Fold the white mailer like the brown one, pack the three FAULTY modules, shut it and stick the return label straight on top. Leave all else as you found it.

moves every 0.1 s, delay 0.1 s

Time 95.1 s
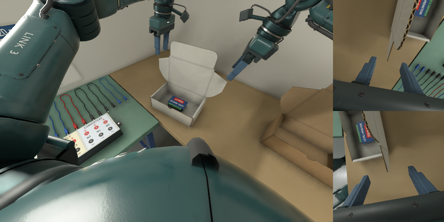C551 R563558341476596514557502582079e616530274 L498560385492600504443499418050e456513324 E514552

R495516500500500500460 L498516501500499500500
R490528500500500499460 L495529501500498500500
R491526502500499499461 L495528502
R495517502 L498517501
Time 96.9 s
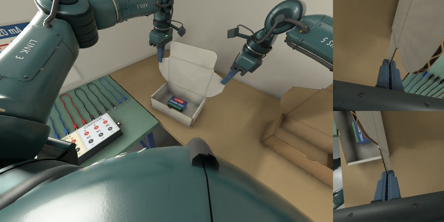C551 R560569342477596514557501582002e615534274 L496572386492600504444499417002e452517326 E514552

R495500494500518500500 L496500493500483500500
R492500492500525500500 L495500490500476500500
R491500492499528500500 L496500489500472501500
R489500493499530500500 L497500487500469501500e495492498
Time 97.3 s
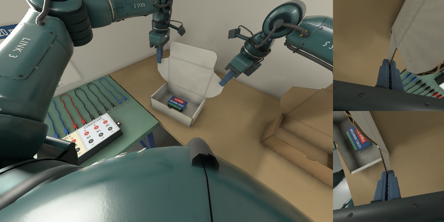C551 R557569339482596521578500563002e616534273 L495572383491600502469499405002e450516326 E514552

R487500493499531500500 L498500486500468500500e493490497
R485501493500532499500 L500500485501468499500
R484501494502532498500 L500501485502468498500
R483502495503532498500e484489514 L501502484503468497500
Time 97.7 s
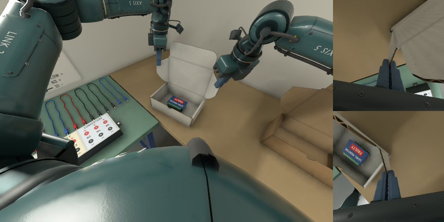C551 R552569336495596528598499521002e614531275 L494572376492600499515500401002e446512325 E514552

R483503496504532498500 L502502484503468496500
R483504497505532498500 L504503484504468495500
R483504498506532499500 L505504485504468494500
R483505499507531499500 L506504485504469493500
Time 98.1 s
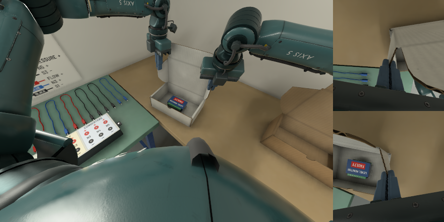C551 R544571335513593534596497473002e607527282 L495573369498600502559503419002e438509323 E514552

R485506500508529499500 L505505486504471492500
R487507499510523498500 L502506488506477490500
R488510496512515496500e478491510 L499509489509484490500
R489515490516508491500e475485509 L494514488515491488500e467495486
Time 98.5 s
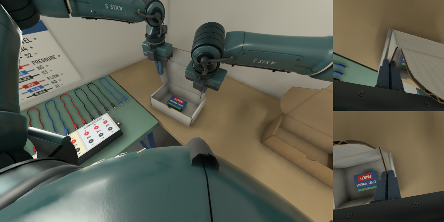C551 R538573334529587540579502439002e595526289 L496575363509599512585499447002e430506320 E514552

R490520486520503487500e468485510 L489520487520497486500e457504484
R491523486520501486500e459485511 L489523487521499486500e454521487
R493523488519501486500e452487510 L491522489519499487500e460533492
R496520490516500488500e457497509 L493520492516500489500e469532493
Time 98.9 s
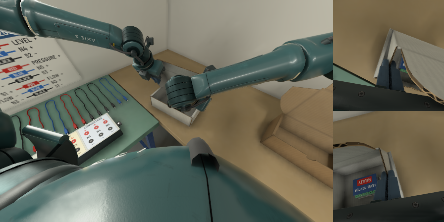C551 R533581329546564562577506436002e581519294 L493583357529587541586495450002e412509314 E514552

R499516493512499491500e469508507 L495516495513501492500
R500510496507500495500e482507504 L497509497508501496500
Re493502501
R501501499
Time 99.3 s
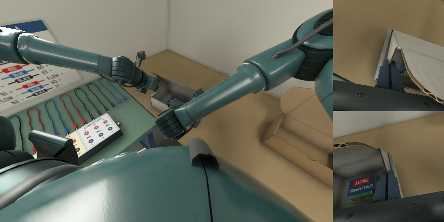C551 R532586327552547572579506439002e566520297 L491588355539575553585494447002e402520311 E514552

L500500501
L500500501499499500520
hold
hold
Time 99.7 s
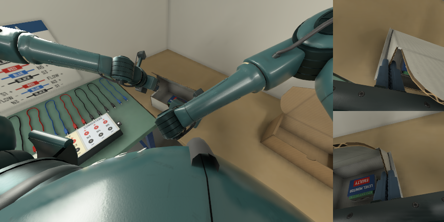C551 R532586327552547571579506439002e566519297 L491588355539575553585493448008e402520311 E514552

hold
hold
hold
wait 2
L499498500499500501500
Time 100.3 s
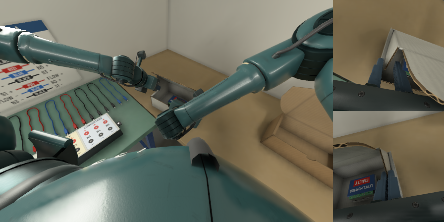C551 R532586327552547571578506438002e566519297 L491588355538576553585493448022e402520312 E514552

L495489498495502504500e497495496
L490480498491505507500e494491492
L485479505491513509500
L481483514493521509500
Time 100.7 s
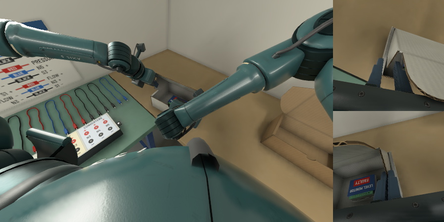C551 R532586327552547571578506438002e566519297 L488582355535583544582495444022e400518310 E514552

L480484518494526509500
L485478513495533511500e501505503
L492469505496540513500
L498465498497543513500
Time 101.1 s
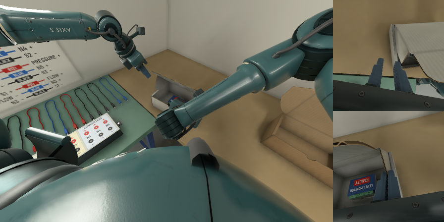C551 R532586327552547571578506438002e566520297 L481573361536591522552500414022e398517308 E514552

L503464495498544513500
L509469489497544515500
L515474482497542517500e540479516
L524480474497539518500e546474513
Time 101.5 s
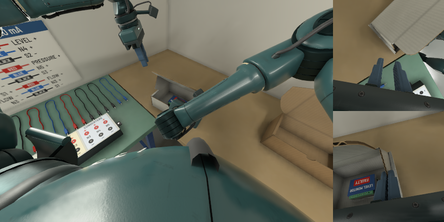C551 R532586327552547571578506438002e566520297 L483559358522598498489501401022e409512314 E514552

L532486468497535518500e551474510
L539497463497526514500e548482508
L540505463497516509500
L526505475498508505500
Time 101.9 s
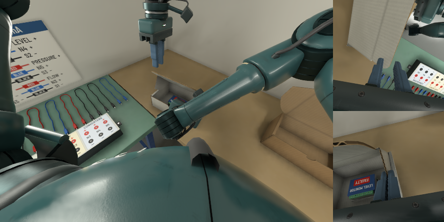C551 R532586327552547571578506438002e566520297 L498555343495599490446489416022e429502318 E514552

L510502491
hold
hold
hold
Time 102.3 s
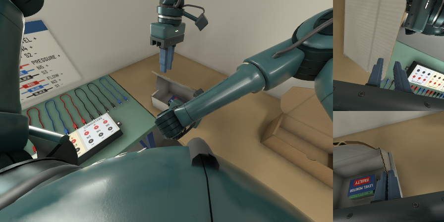C551 R532586327552547571578506438002e566519297 L502555339492599489443486419022e436501319 E514552

L500514501500502500500
L501526501500503500500
L499523499500502500500
L496513495501501499500
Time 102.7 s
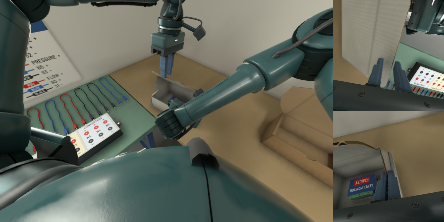C551 R532586327552547571578506438002e566519297 L502562339492599489441486421022e436504320 E514552

L493512493507500495500
L493515492514500490500
L493519493518500488500e464500489
L495523495519500487500e466503489
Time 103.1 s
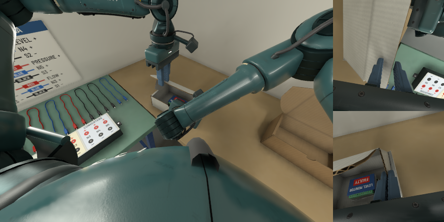C551 R532587326552547571579506438002e566520297 L500568336502600503440504420022e428505319 E514552

L497523498517500487500e473507492
L499520500513500490500
L500507500
L500495500498500502500
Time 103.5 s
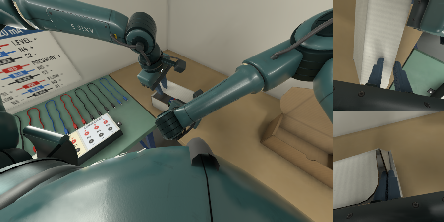C551 R532587327552547571579506438002e566520297 L499576335520594526443533425023e416507315 E514552

L501489502493500506500
L502489504491500506500
L502493503494500504500
hold
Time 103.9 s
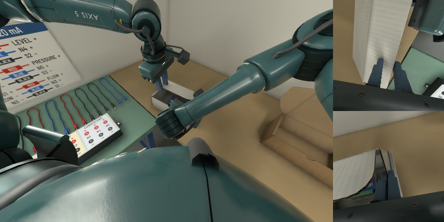C551 R532587327552548571578506438002e566520297 L500571336514597518441522422022e418506316 E514552

hold
hold
R500499500501500499540
R500499500501500499540
R500499500501500500540 L500500501
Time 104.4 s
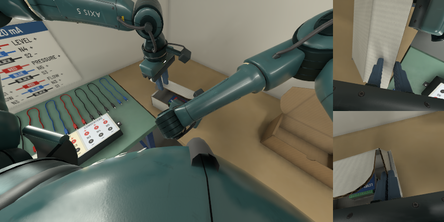C551 R532587326552548571578506438002e566520297 L500571336513598517441521422022e419505316 E514552

R500500500500500500539
hold
hold
hold
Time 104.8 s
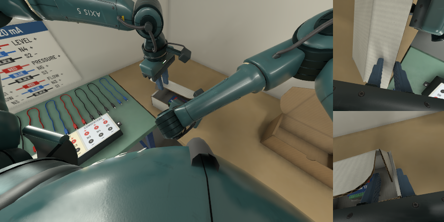C551 R532586327552547571578506438038e566520297 L500571336513598517441521422022e420505316 E514552

hold
hold
hold
R500500494497500502500
R500500483493499505500e509493497
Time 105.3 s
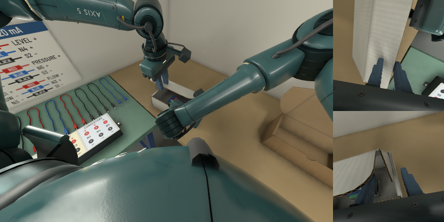C551 R532586327552547571578506438050e566520297 L500571336513598517441521422022e420505316 E514552

R511499479487496508500 L500502499
R530498483482492511500 L499504498501500499500
R542497492479490515500 L499507497502500499500
R546497506479493518500 L498507498503500499500
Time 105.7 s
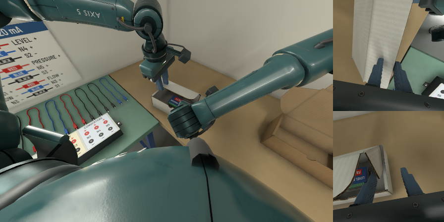C551 R538586319542565564582504442051e582515293 L500571336514597517441522422022e419506316 E514552

R543496520480496519500 L498507497503500498500
R540497533480499517500 L496511498502500498500
R535499542482501514500 L497509499502500498500
R530502546485503510500e504509499 L498508499502500499500
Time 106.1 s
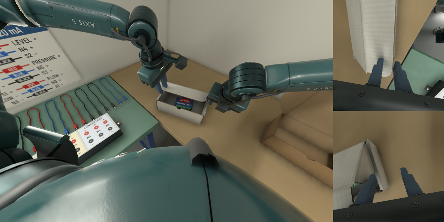C551 R557584327516589542584510447050e613516273 L499574335517596522442528423022e416507316 E514552

R521503548487503507500e488507515 L498508498503499499500
R503506548490502503500 L498508498503500498500
R484509546492502500500 L498508499503500498500
R467511541495502497500 L497508499503500498500e497499498
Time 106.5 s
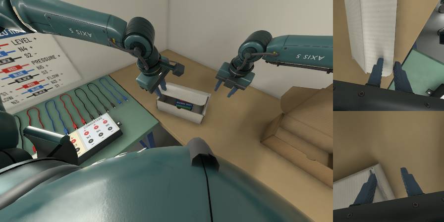C551 R565586347506597522581508442050e609520278 L498577334520595526443532424022e414508315 E514552

R457512537497501496500 L497508498503500498500e497500498
R454515533499500496500 L498507497502500498500
R453518530499500496500 L498508497502500499500
R453523526 L498508498503500498500
